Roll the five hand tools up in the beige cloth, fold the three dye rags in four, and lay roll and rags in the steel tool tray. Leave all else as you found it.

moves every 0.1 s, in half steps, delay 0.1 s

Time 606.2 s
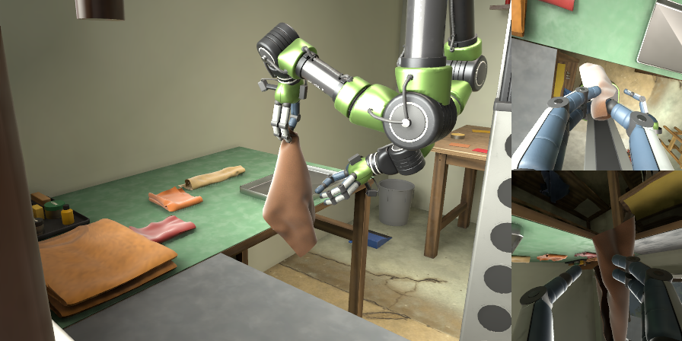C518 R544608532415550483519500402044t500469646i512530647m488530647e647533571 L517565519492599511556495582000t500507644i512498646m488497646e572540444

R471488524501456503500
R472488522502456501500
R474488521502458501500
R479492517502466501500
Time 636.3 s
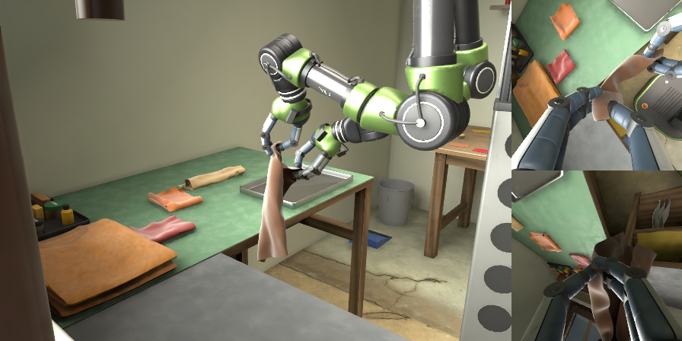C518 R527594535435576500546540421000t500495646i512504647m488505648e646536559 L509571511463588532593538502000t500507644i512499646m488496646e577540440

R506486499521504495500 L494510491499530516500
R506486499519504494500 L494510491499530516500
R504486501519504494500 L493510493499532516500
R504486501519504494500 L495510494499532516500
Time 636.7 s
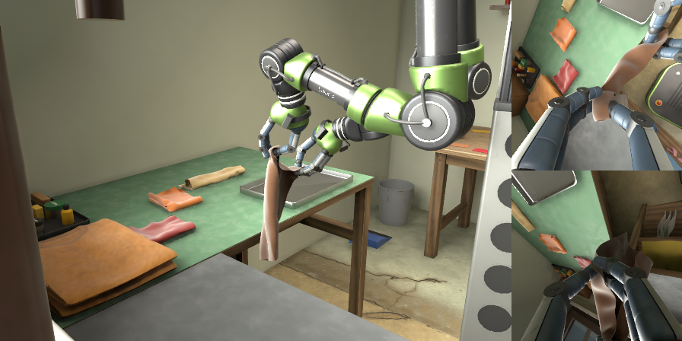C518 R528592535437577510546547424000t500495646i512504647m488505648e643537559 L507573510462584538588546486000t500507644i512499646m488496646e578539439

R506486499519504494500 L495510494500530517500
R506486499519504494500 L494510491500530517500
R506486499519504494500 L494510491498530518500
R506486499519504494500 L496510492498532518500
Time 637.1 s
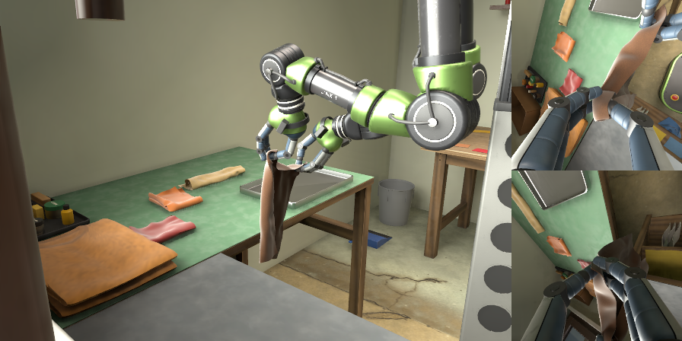C518 R529590536441578520546553429000t500495646i512503647m488505648e640537559 L506575509461581545579554471000t500507644i512499646m488496646e580539438

R504486501519504494500 L495510494499532516500
R504486501519504494500 L495512494499530516500
R506484499519504496500 L495512494499530516500
R504484498519504496500 L495512494499530516500
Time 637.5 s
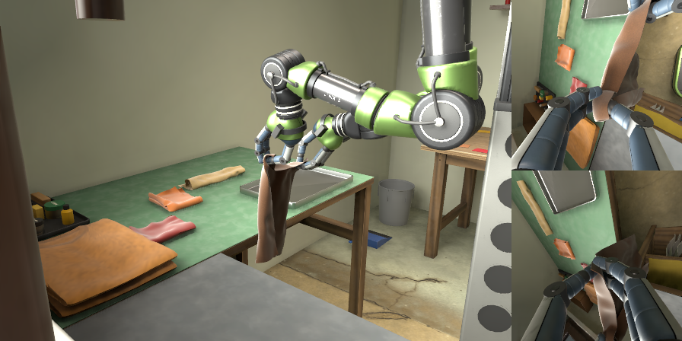C518 R530588536444577529547559434000t500495646i512503647m488505648e637538558 L505577509463578551567560457000t500507644i512499646m488496646e582539437

R504484498519504494500 L495512494499532516500
R504484498519504494500 L496512495500532517500
R504484498519504494500 L496512495500530517500
R504486498519504494500 L495512497499530516500
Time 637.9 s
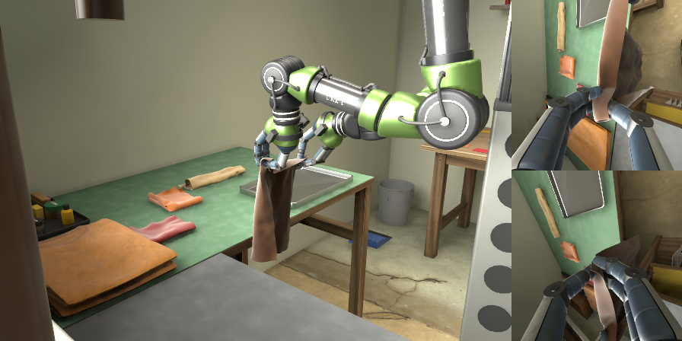C518 R530585536447575539547564439000t500495646i512503647m488505648e634539557 L504579508466575557552566446000t500507644i512499646m488496646e584538437

R504486498519504494500 L493510495499530516500
R503486499518504495500 L495510497499528516500
R503488499514504497500 L498508496498522513500
R503492499509502497500 L499506497499516509500
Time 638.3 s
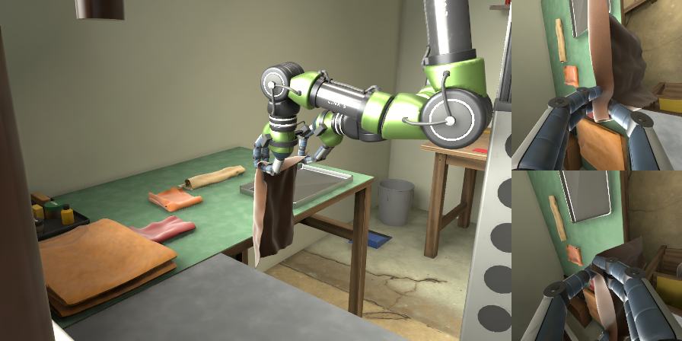C518 R531583536451573548548569445000t500495646i512503647m488505648e631539555 L503581507470572563536570438000t500507644i512499646m488496646e585538436

R503496499
hold
hold
hold
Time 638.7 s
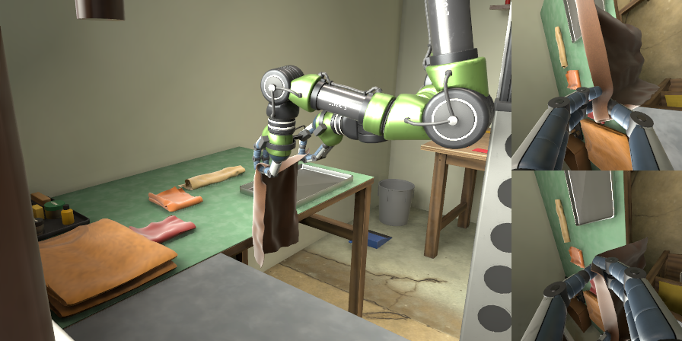C518 R531582536452571551548570448000t500495646i512503647m488505648e630540554 L503582507471571564529571435000t500507644i512499646m488496646e586538436

R503498499502500501500
hold
hold
hold
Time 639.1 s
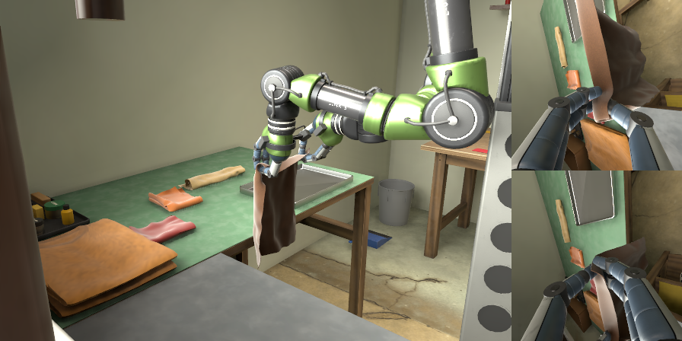C518 R531581536452571552548571448000t500495646i512503647m488505648e630540554 L503582507471571564529571435000t500507644i512499646m488496646e586538436

hold
R500500500
hold
hold
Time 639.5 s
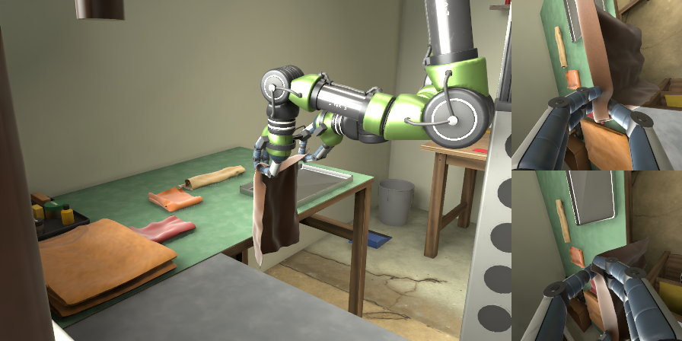C518 R531581536452571552548571448000t500495646i512503647m488505648e630540554 L503582507471571564529571435000t500507644i512499646m488496646e586538436

hold
hold
hold
hold
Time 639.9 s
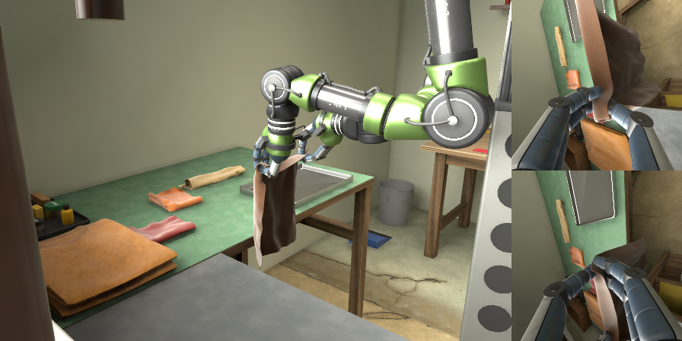C518 R531582536452571552548571448000t500495646i512503647m488505648e630540554 L503582507471571564529571435000t500507644i512499646m488496646e586538436

hold
hold
hold
hold
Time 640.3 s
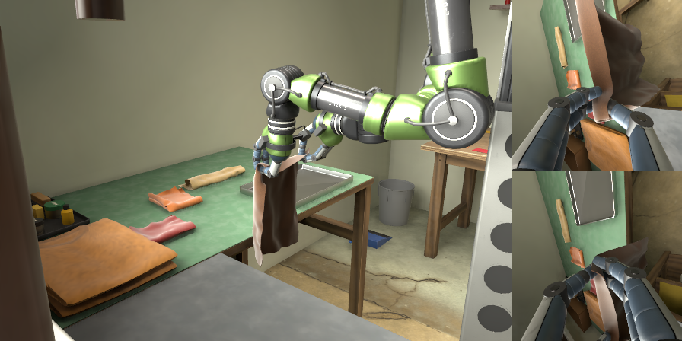C518 R531582536452571552548571448000t500495646i512503647m488505648e630540554 L503582507471571564529571435000t500507644i512499646m488496646e586538436

hold
hold
hold
hold
hold
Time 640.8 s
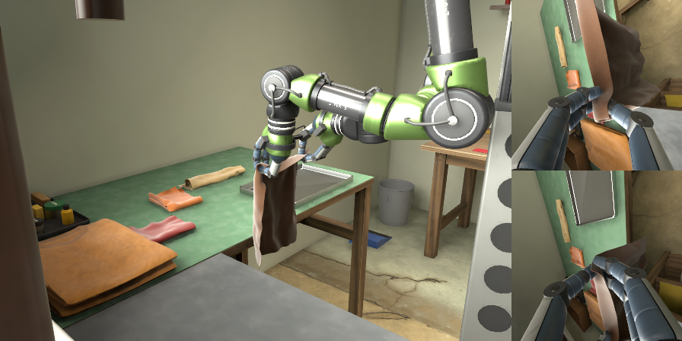C518 R531582536452571552548571448000t500495646i512503647m488505648e630540554 L503582507471571564529571435000t500507644i512499646m488496646e586538436

hold
hold
hold
hold
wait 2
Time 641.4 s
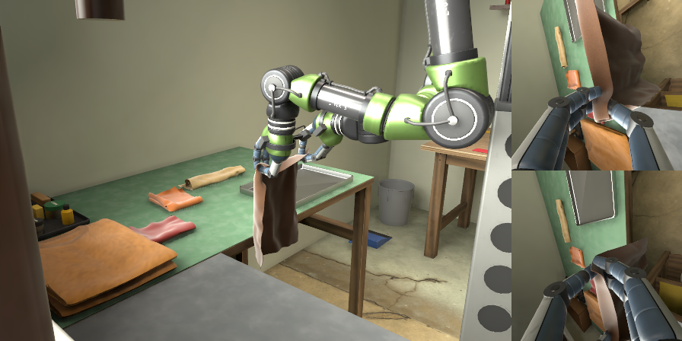C518 R531582536452571552548571448000t500495646i512503647m488505648e630540554 L503582507471571564529571435000t500507644i512499646m488496646e586538436

hold
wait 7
R503508499e500508500 L501508498e500508500
R503522499e500522500 L501522498e500522500
R503540499e500538500 L501540498e501538498
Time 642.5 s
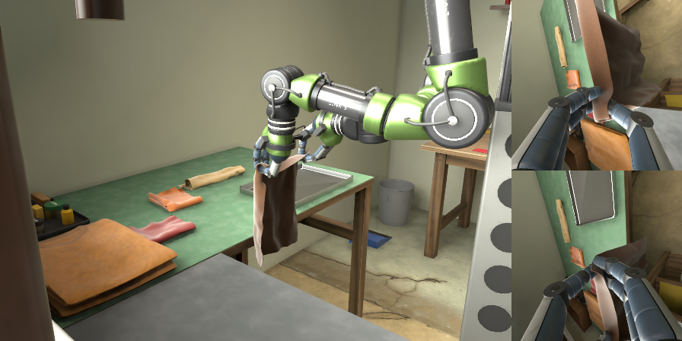C518 R531582536452571552548571448000t500495646i512503647m488505648e630540554 L503582507471571564529571435000t500507644i512499646m488496646e586538436

R502556501e500548500 L500556500e501548498
R500560500e498552499 L502560501e501552498
R500560500e498554499 L502560501e501552498
R501554498e500554500 L502554501e501554498
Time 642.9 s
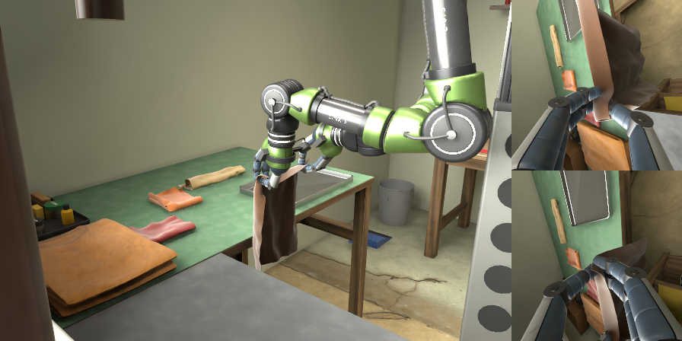C518 R531590536452571552548571448000t500495646i512503647m488505648e630547554 L503590507471571564529570435000t500507644i512499646m488496646e586545436

R503554499e500554500 L501554498e500554500
R503550499e502554501 L501550498e500554500
R502550501e502554501 L501550498e500554500
R502552501e500554500 L502552501e500554500
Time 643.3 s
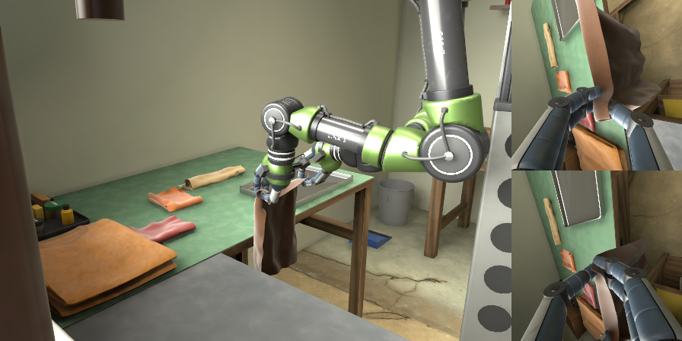C518 R531599536452571552548571448000t500495646i512503647m488505648e630556554 L503599507471571564529571435000t500507644i512499646m488496646e586554436

R502548501e502554501 L502548501e500554500
R501536498e502550501 L500534500e500550500
R501518498
hold
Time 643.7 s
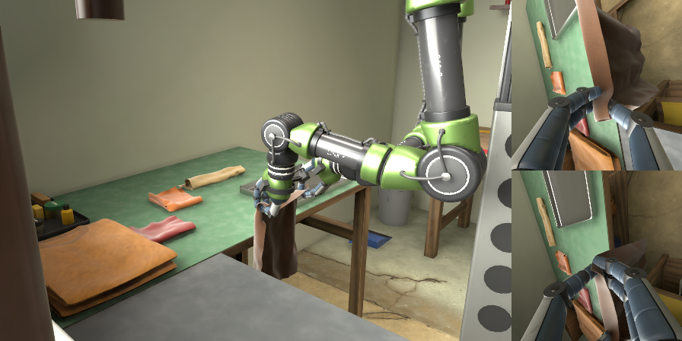C518 R531607536452571552548571448000t500495646i512503647m488505648e630564554 L503607507471571564529570435000t500507644i512499646m488496646e586562436

L503502499
L503502499
hold
hold
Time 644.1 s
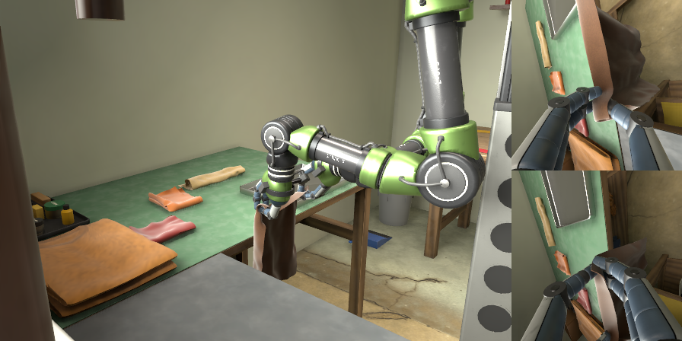C518 R531608536452571552548571448000t500495646i512503647m488505648e630566554 L503608507471571564529571435000t500507644i512499646m488496646e586564436

hold
hold
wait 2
R502500501
R498500506 L497500505
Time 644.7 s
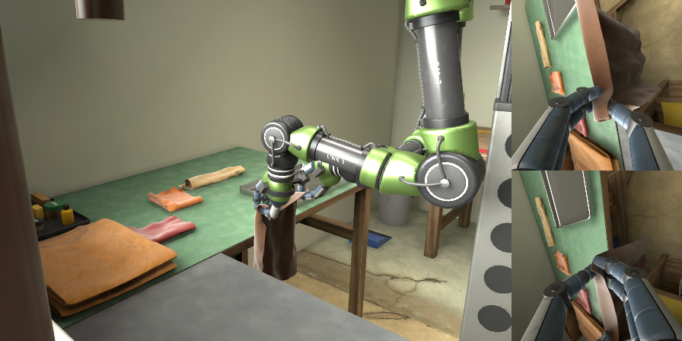C518 R531608536452571552548571448000t500495646i512503647m488505648e630566554 L503608507471571564529571435000t500507644i512499646m488496646e586564436

R492502512 L492502512
R483502525 L481504524
R475506533 L475504533
R468506543 L468504543501502503500
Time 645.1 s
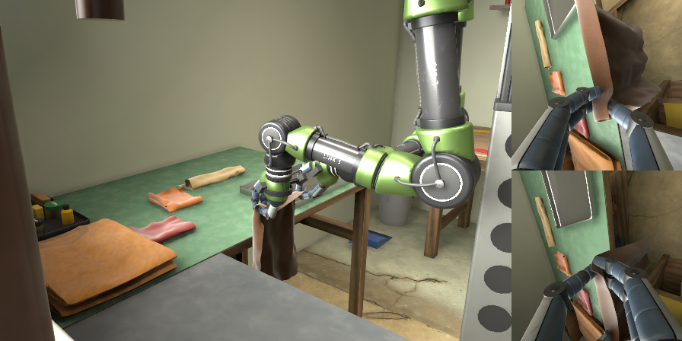C518 R529608538452571552548571448000t500495646i512503647m488505648e630566554 L501609509471571564529571435000t500507644i512499646m488496646e584565437

R464508548 L465508547
R465508551498500499500 L463508550499500502500
R465508551495500497500 L463508550498498499500
R465510551493498495500 L465510551497498498500
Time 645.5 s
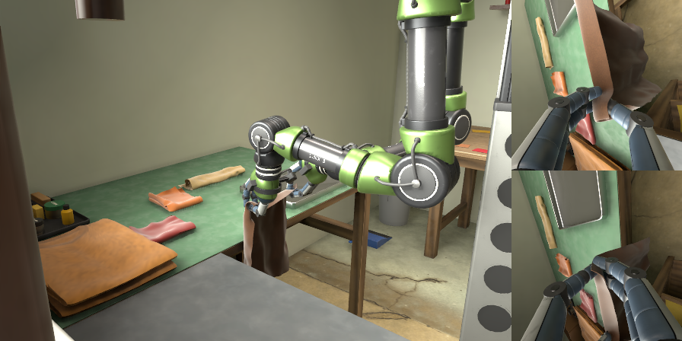C518 R523610546452571551549570448000t500495646i512503647m488505648e631566552 L495610517471571564528571435000t500507644i512499646m488496646e577566442

R465510551493498493500 L466512549495498497500
R468512551491498492500 L466512549492498497500
R468512551491498492500 L467512552492496497500
R468512551491496492500 L467512552492496497500
